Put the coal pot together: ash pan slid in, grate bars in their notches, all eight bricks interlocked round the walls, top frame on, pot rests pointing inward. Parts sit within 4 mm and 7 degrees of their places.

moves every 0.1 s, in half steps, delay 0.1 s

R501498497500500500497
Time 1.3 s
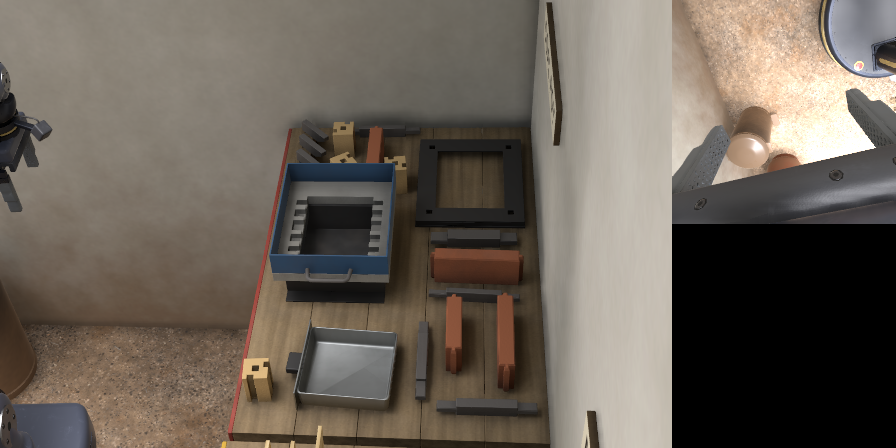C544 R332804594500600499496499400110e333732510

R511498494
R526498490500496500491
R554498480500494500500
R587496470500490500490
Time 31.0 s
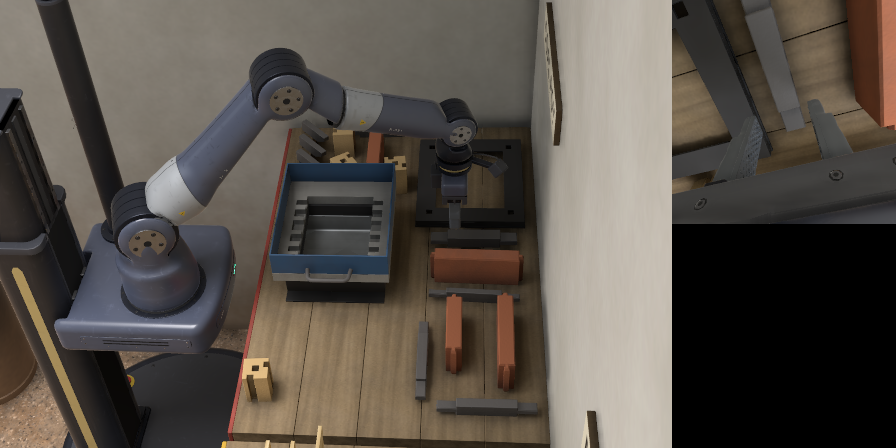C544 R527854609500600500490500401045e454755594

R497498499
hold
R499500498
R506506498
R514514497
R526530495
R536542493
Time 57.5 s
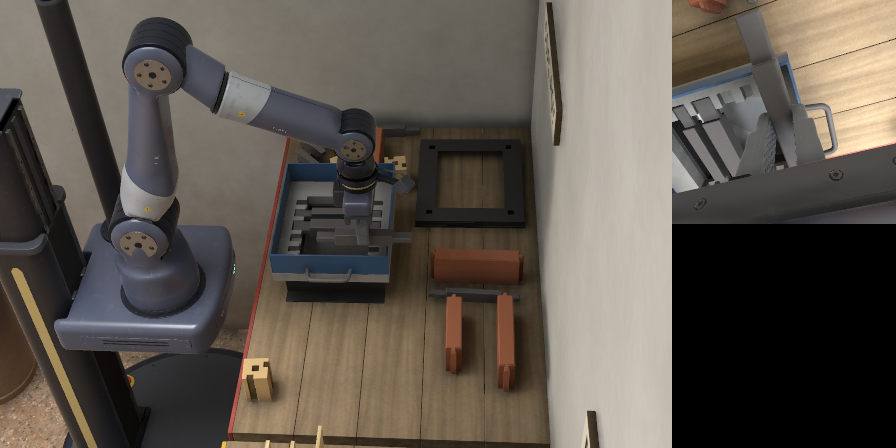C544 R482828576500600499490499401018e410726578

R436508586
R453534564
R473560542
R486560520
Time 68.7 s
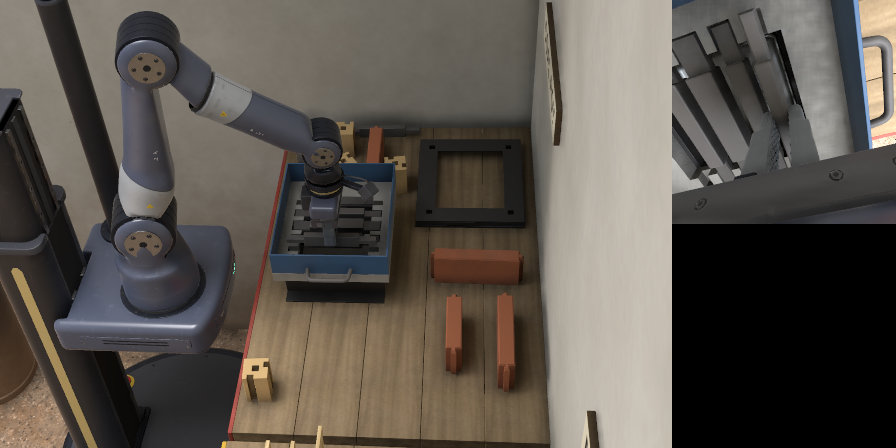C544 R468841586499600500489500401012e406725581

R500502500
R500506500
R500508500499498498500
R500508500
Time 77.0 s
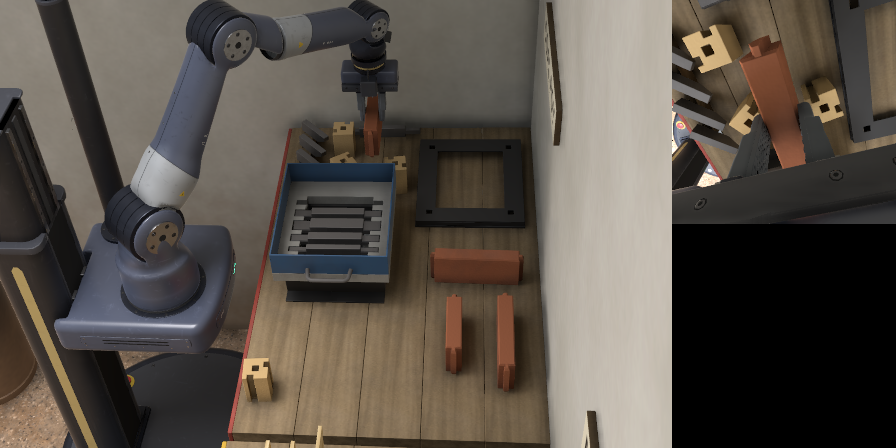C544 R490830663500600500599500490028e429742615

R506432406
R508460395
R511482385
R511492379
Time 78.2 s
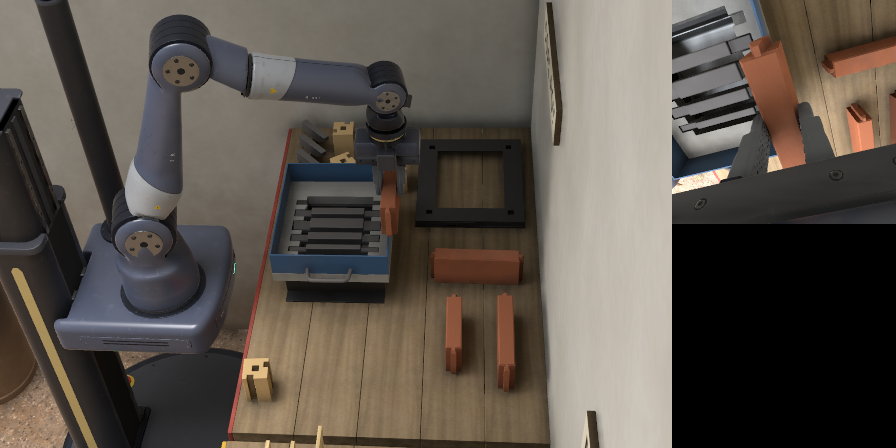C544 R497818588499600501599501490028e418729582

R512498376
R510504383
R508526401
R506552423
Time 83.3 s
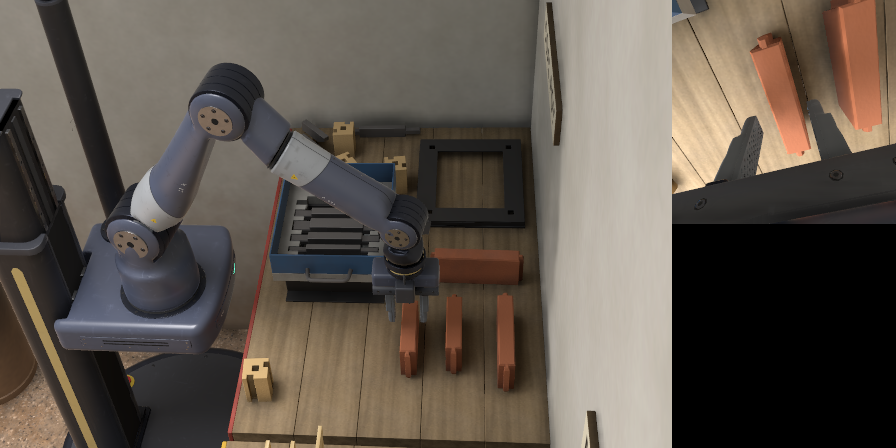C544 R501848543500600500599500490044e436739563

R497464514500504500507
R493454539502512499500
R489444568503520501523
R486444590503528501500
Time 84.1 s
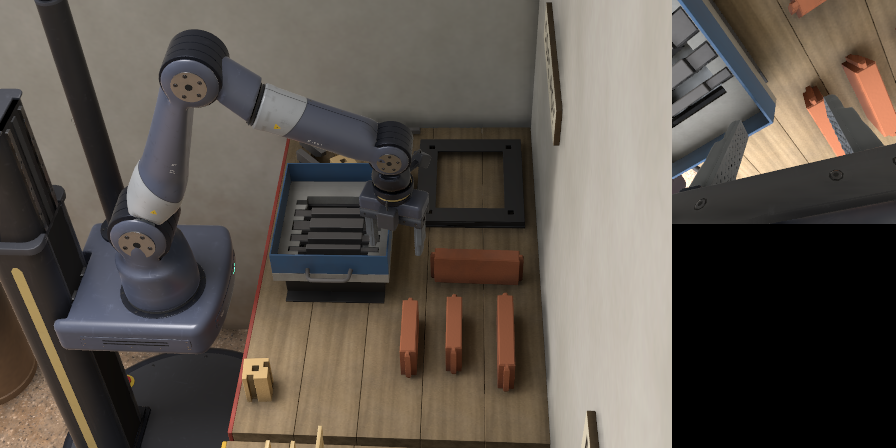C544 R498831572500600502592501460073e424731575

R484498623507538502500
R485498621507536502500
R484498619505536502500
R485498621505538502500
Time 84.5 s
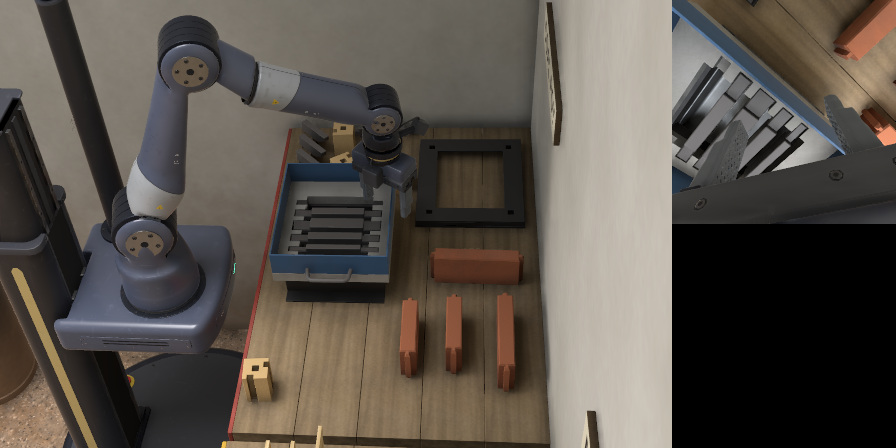C544 R494830599500600506577503436073e421730583

R485498621505538502500
R485498621505538502500
R485498621505536502500
R485498623505536502500
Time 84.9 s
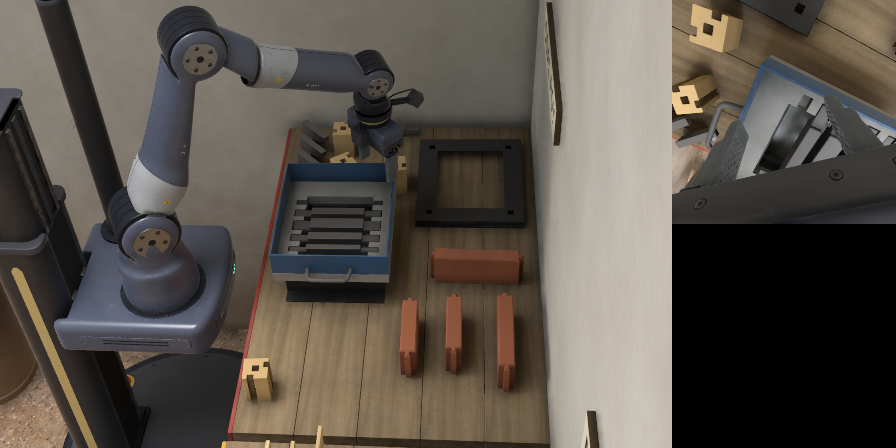C544 R491830626501600508556506417073e421731592

R485504621505538502500
R485518616507536502500
R485532614508536504500
R486540612506536504500
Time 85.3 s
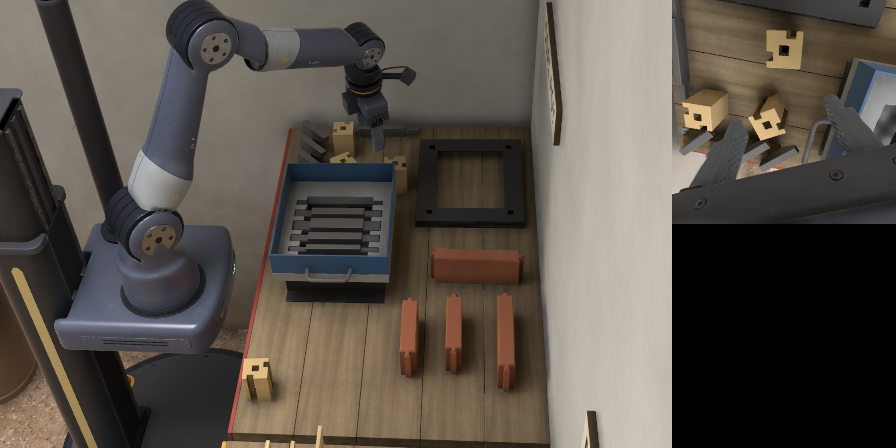C544 R488833652501599511531510406073e423735603

R488544613506534504500
R488546611506534504500
R486546607506534504500
R490550593505528502500
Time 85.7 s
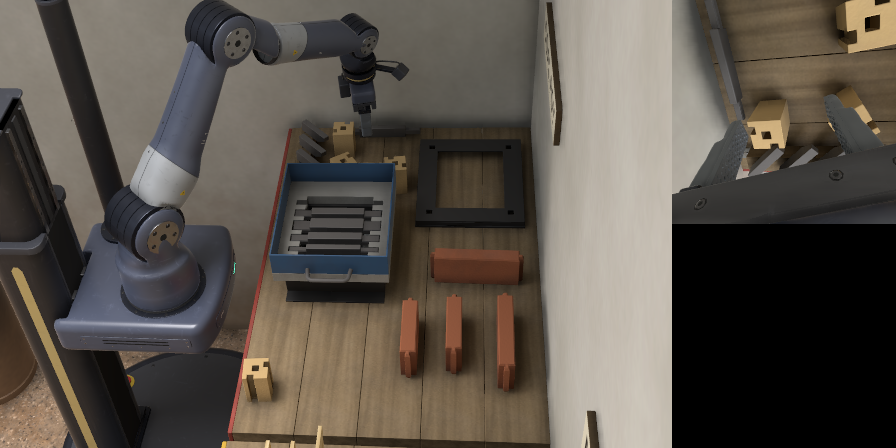C544 R485843677501599513505513401073e428743617

R493550569503520503500
R496546536503512501500
R498536511
R500518500
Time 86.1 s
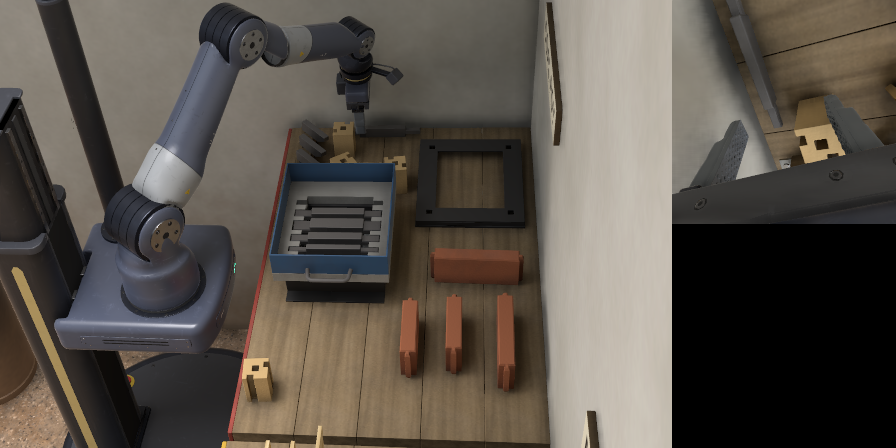C544 R484853690502599515492515401073e432752627

hold
R499498498
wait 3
R500498496
hold
hold
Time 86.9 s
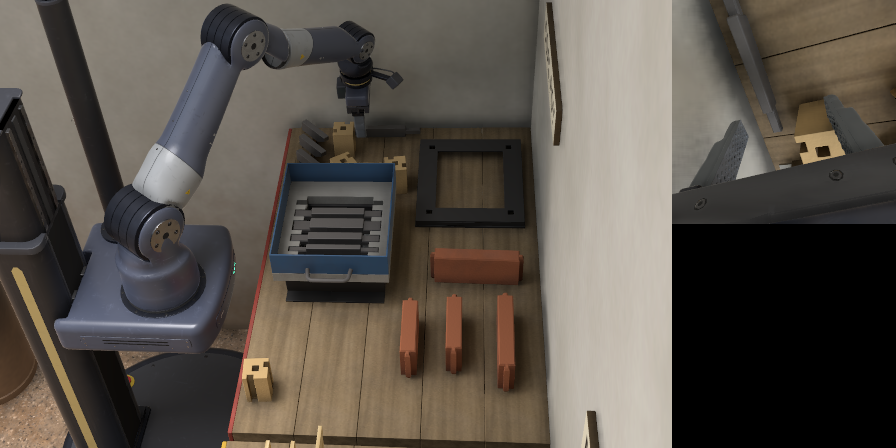C544 R484855690502599515492515401073e432753628

R499500498500502500493
R506506500504502500500
R515514505508500499479
R530526512515500499500
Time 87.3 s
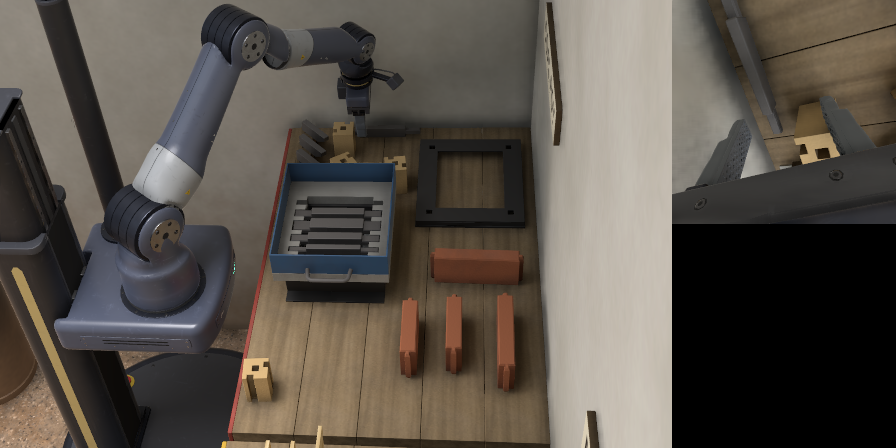C544 R485855690502599516491516402066e433753628

R539536518521500499481
R539540518521500499500
R529540515516500498500
R515532512
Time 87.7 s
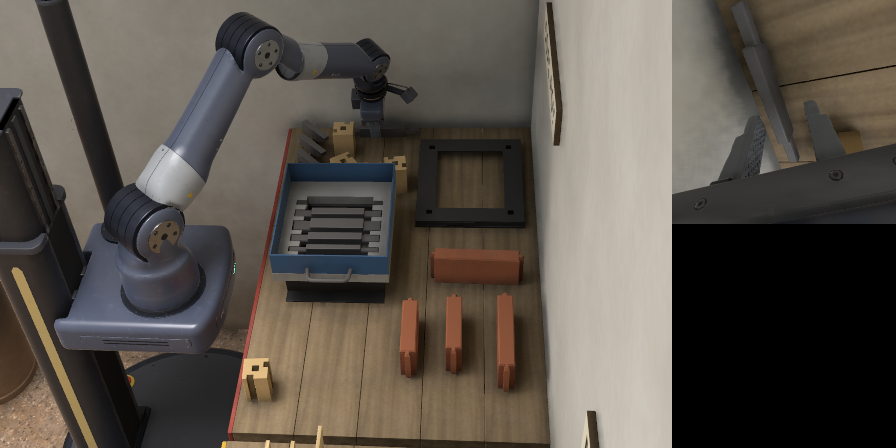C544 R492863693502596529492529405039e439759628

R505520507
R500508504
hold
hold
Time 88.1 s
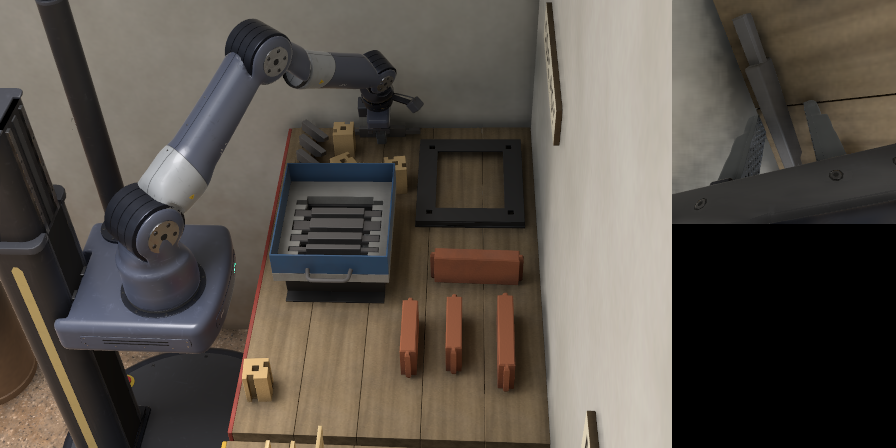C544 R495868695503595532492532406039e441763630

R497498497500500500461
hold
hold
R499500498
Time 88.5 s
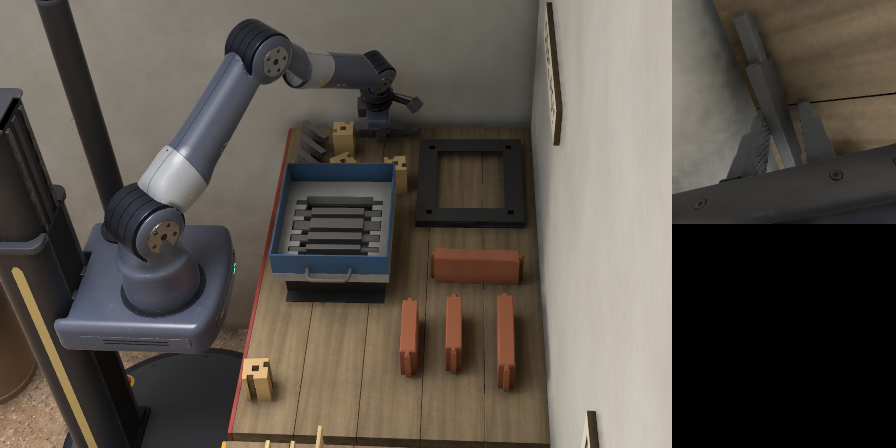C544 R494868695503595532492532406024e441763630

hold
hold
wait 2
R499484498
R499464496
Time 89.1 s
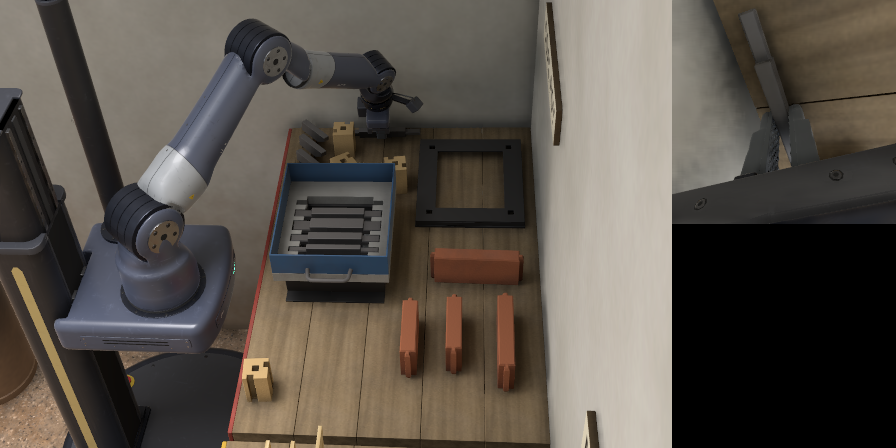C544 R494868695503595532492532406012e441763630

R497432492
R494408485500500500500
R491402469498500501500
R483416449494500500500
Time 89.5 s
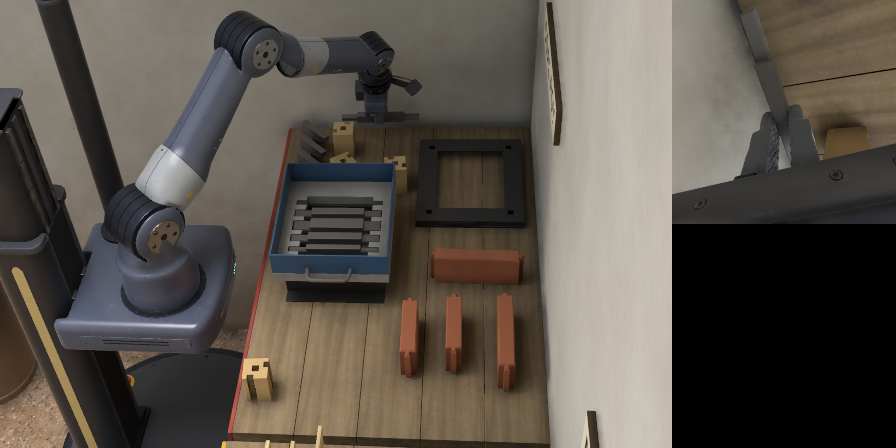C544 R494853693503595531492532405012e438756626

R475436420489500500500
R469450398487500500500
R467458387486502503500
R463460383485502501500
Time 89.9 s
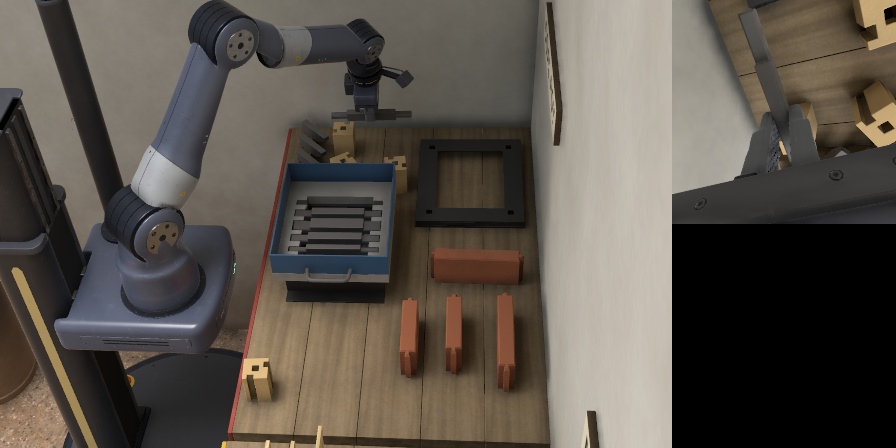C544 R488840675502597524491524403012e430743616

R463460382485500501500
R463460382485500501500
R465460381485502501500
R465464383484500502500
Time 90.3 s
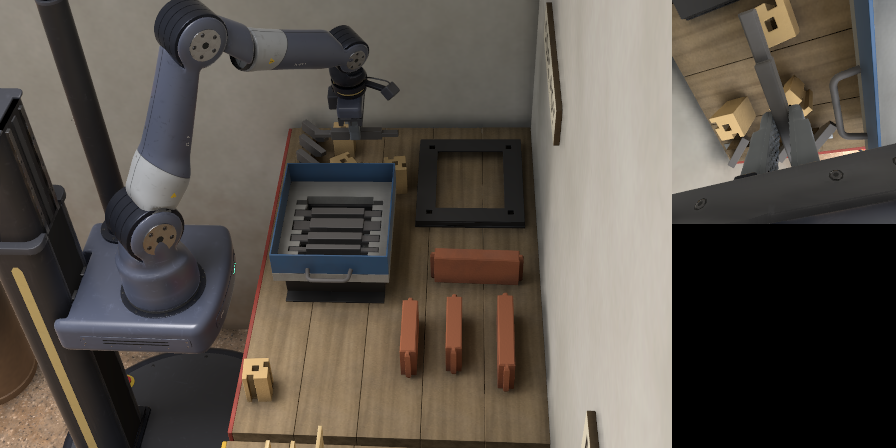C544 R480832649502599514490514401012e419732602

R466480385484500502500
R467504393485502501500
R473536410490502502500
R481558430492500501500
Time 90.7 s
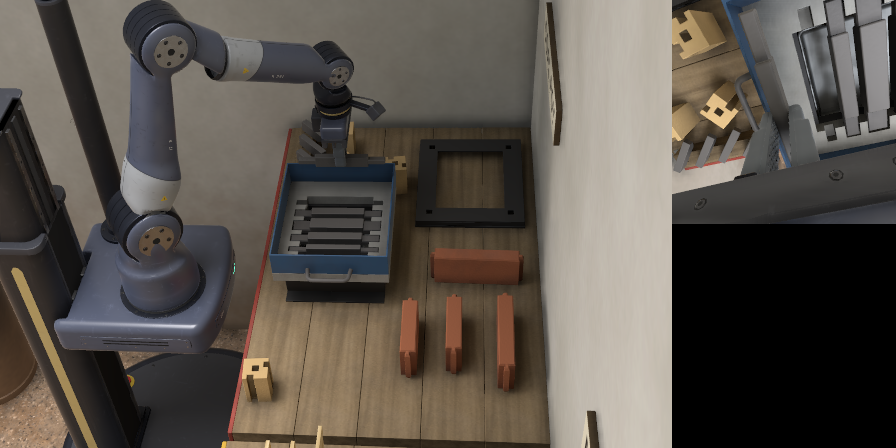C544 R473830626501600503489503401012e409727591

R489556457494500500500
R492540479
R497520491
hold
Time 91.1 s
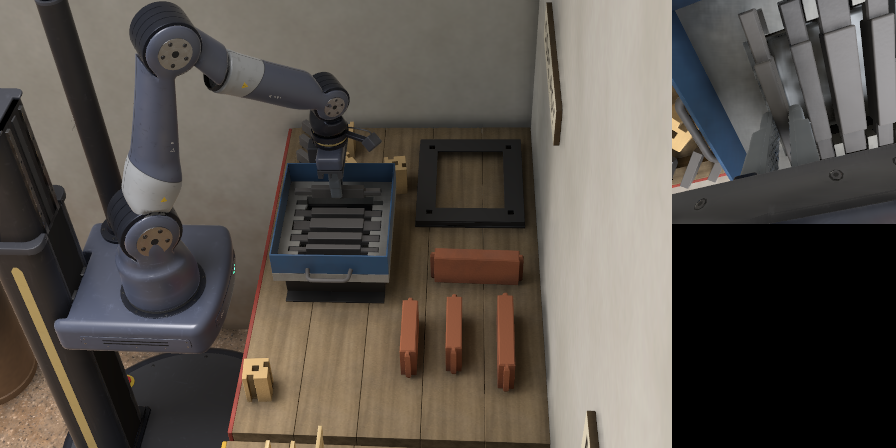C544 R471841618501600500489500401012e411727591

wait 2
R498498501
R500502500498500501500
R499508498
R499510498
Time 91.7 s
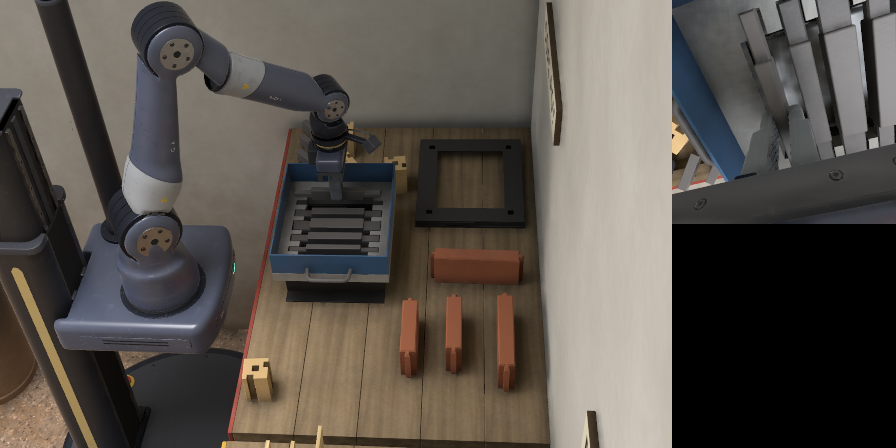C544 R471842618500600499489500401012e412728591

R499508498
R499508498
R499508498
R499508498
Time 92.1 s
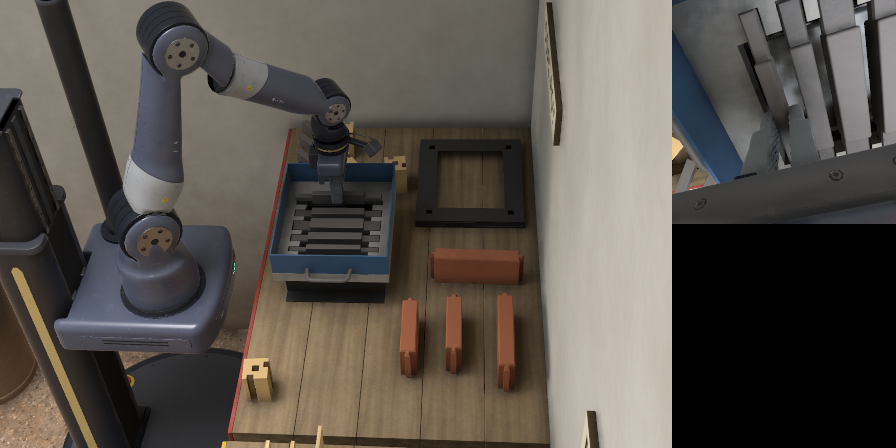C544 R471844618500600499489499401012e414728592

R499508498
R497508499
R498510501
R499510498
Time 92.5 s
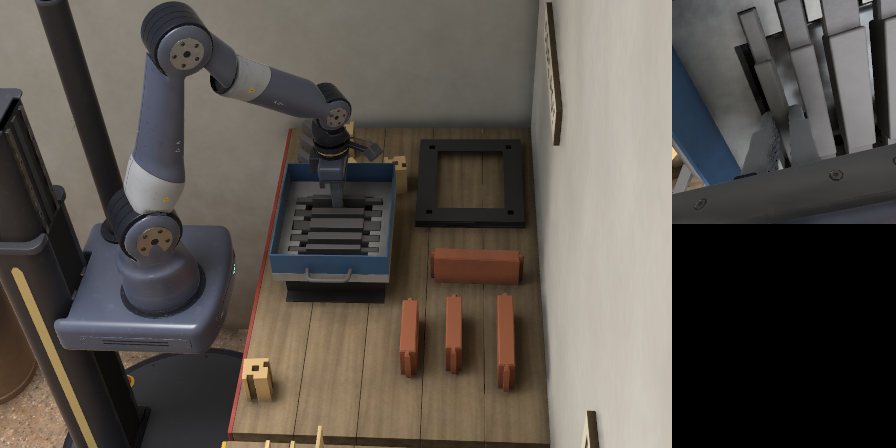C544 R471847618500600499489499401012e415729593

R499508498
R499508498
R500508500
R499498498
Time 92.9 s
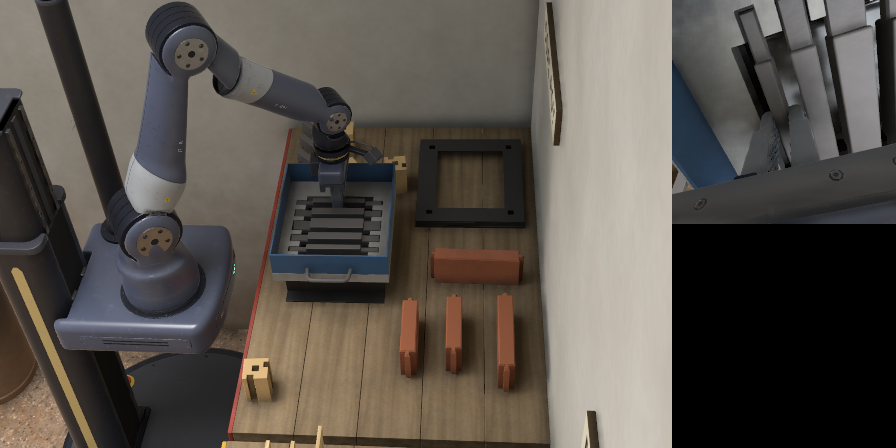C544 R471849618500600499489499401012e417730594

hold
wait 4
R499498498500500500510
R500498500500500500506
hold
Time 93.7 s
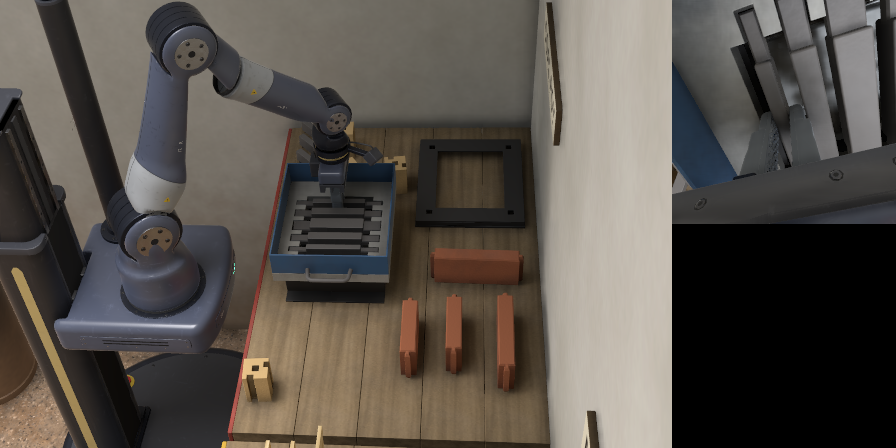C544 R471849618500600499489499401017e417730593

R500488500
R500472500500500500511
R499444503500498500500
R498422507500496500527
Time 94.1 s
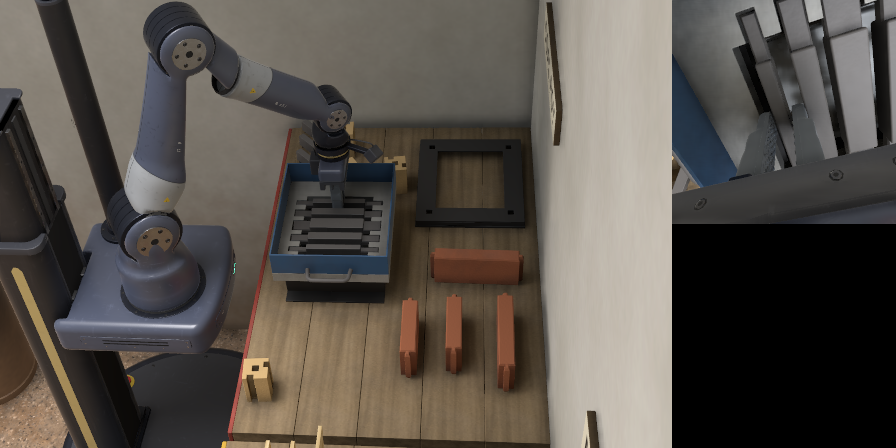C544 R471847618500600499489499401019e415729593

R499426526500488500500
R501446555501478502526
R504470586501466502500
R506490609501454502500
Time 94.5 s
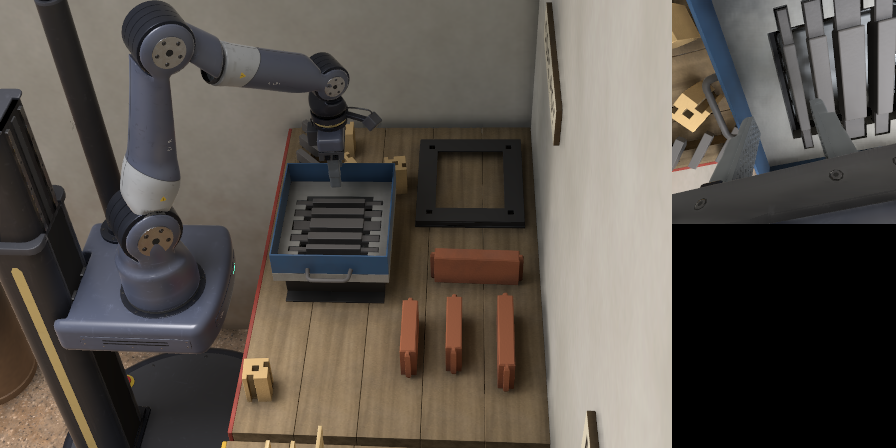C544 R471832624500600499499499400054e409727591

R505508618500450500500
R505524611500452500500
R503546589503462501500
R502568557503476501500
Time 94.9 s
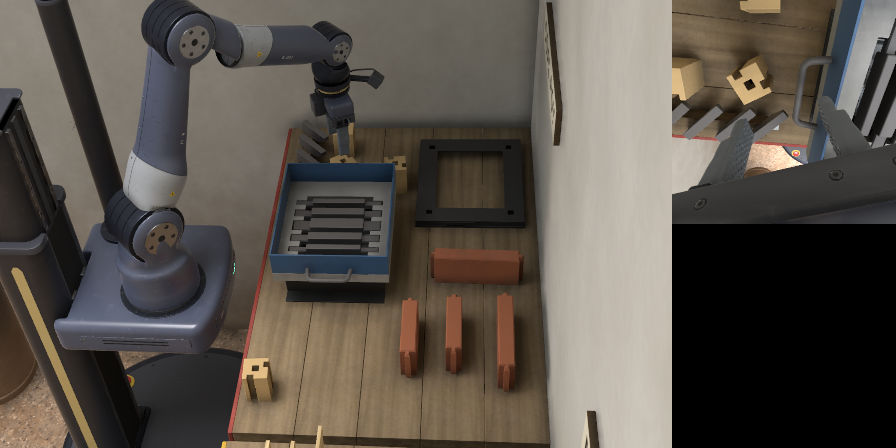C544 R473833649500600498533498406063e416732603

R501568527502488499500
R501550508502496499500
R499528498
R499510498
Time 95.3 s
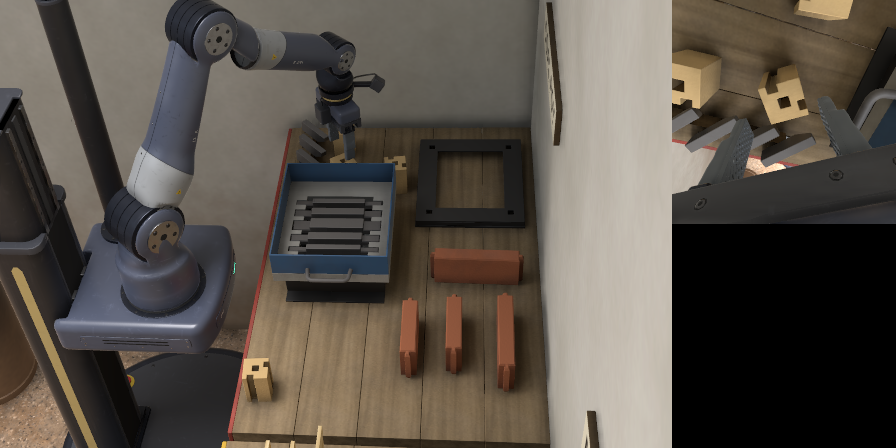C544 R473846657499600499544499410063e422737612

hold
hold
R499510498
R499524498
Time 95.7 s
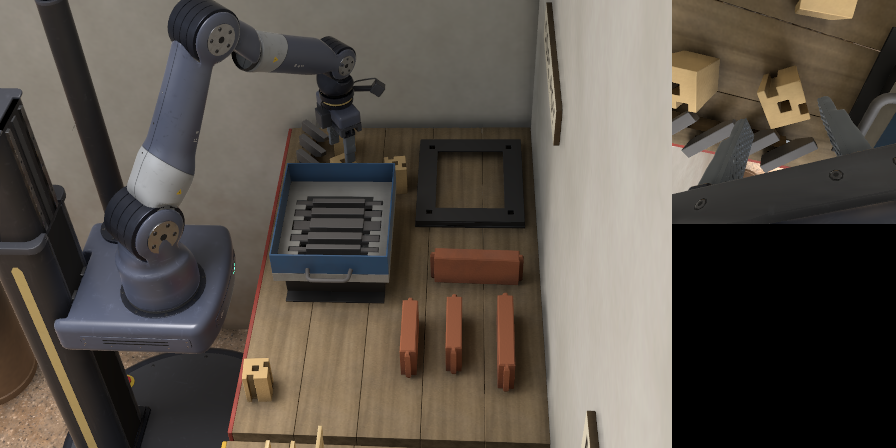C544 R473848657499600499544500410063e423738612

R499534498502500499500
R499540498
R499534498
R499524498
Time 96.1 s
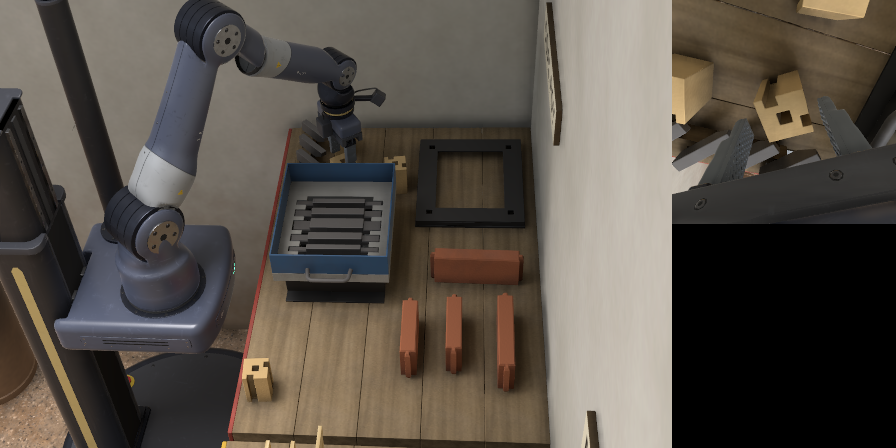C544 R473855657500600500544500410063e425740614

R499512498
hold
hold
R499498498499500498460
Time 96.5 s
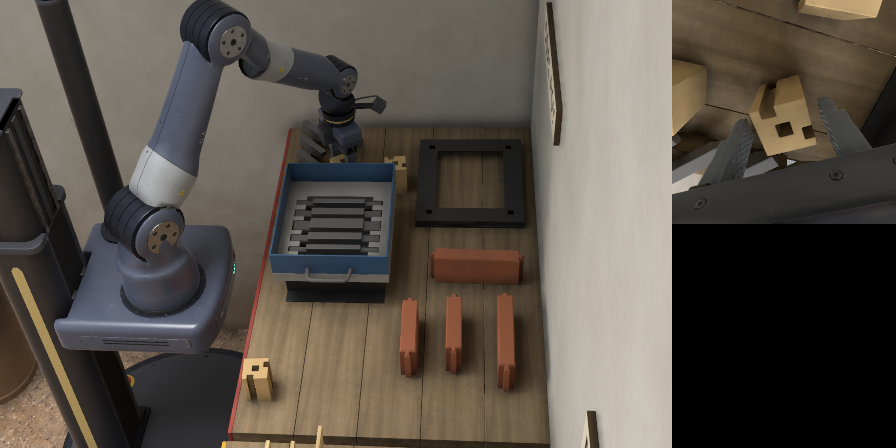C544 R473858657500600500544500410063e427741616

R499498498499500498460
R497498499500500500460
R499498498500500500460
R499498498500500500460
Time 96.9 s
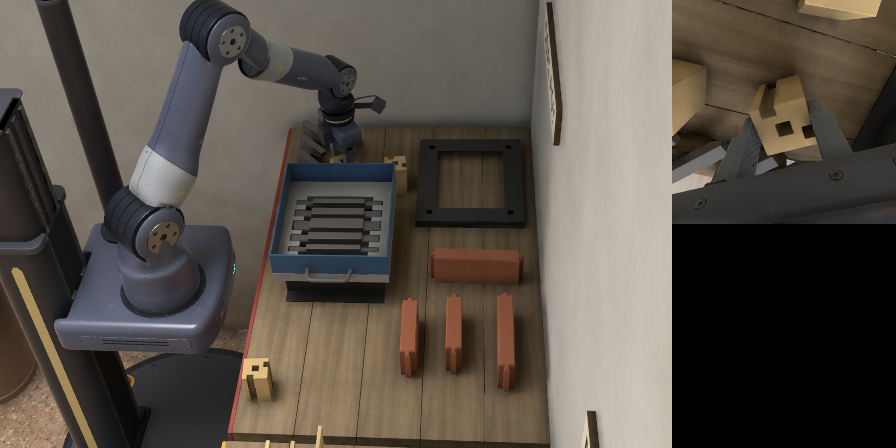C544 R473858657500600500544500410044e427741616

R499498498500500500490
R499498498500500500490
R499498498500500500490
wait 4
R499484498
R499466498
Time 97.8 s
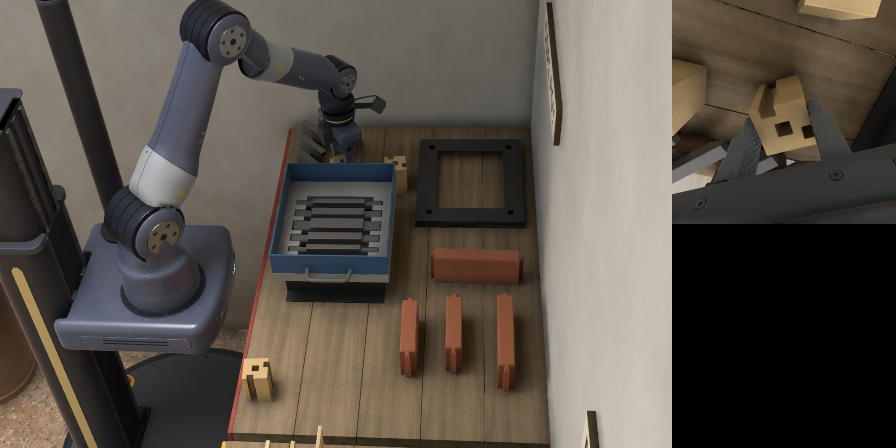C544 R473858657500600500544500410044e427741616

R497438499
R496414495500502500500
R492394490500506500500
R487388483500508500500
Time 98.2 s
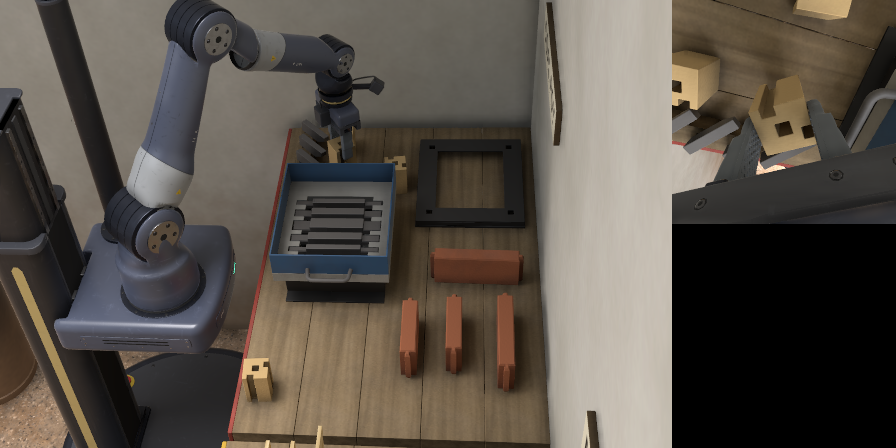C544 R473843656500600500543500410044e422737611

R480394473500514500500
R470408460500522500500
R456430437501534502500
R443454421501546502500
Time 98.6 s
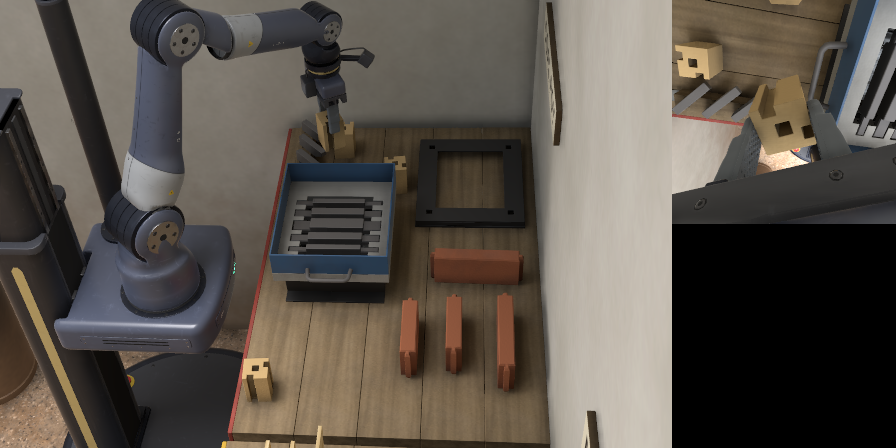C544 R468822649500600500530500405044e410729601

R438476414500550500500
R440492418498546501500
R456500439499534503500
R474500463501522502500
